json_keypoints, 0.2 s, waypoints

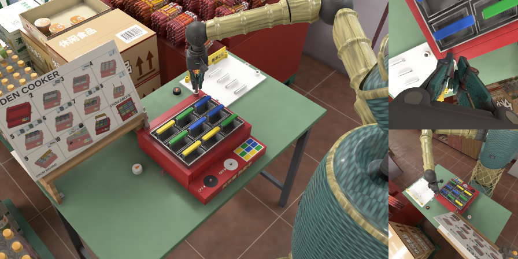R 802 -280 178, 0 0 -100, 74 68 0, 11. Base. Camera 79 664 1233, 41 -52 -75, -79 -61 0
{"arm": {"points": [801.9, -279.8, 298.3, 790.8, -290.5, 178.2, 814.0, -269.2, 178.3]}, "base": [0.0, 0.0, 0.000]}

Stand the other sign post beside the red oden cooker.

{"arm": {"points": [802.5, -279.9, 297.8, 785.6, -295.8, 177.8, 819.8, -264.4, 177.8]}}
